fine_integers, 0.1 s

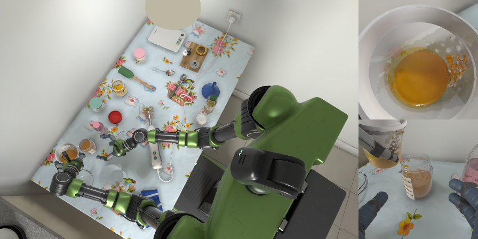R 614 186 81, 82 46 -34, 49 -87 0, 91, tips 0 -55 146, 12 53 147, -12 53 147. L 692 327 114, 68 0 -73, -32 -90 -30, 80, tips 0 50 145, 12 -48 147, -12 -47 147. Base. Camera 179 137 1264, 16 -26 -95, -80 -60 3
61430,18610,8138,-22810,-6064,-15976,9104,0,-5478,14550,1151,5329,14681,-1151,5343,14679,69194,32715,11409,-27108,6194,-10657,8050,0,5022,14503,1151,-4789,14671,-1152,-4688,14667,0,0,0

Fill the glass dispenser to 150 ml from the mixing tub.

61425,18609,8144,-22812,-6063,-15976,9163,0,-5504,14547,1151,5365,14678,-1152,5367,14672,69284,33043,11140,-28621,5590,-11342,6607,0,2921,14354,1152,-3070,14554,-1152,-3025,14551,-3,-3,1
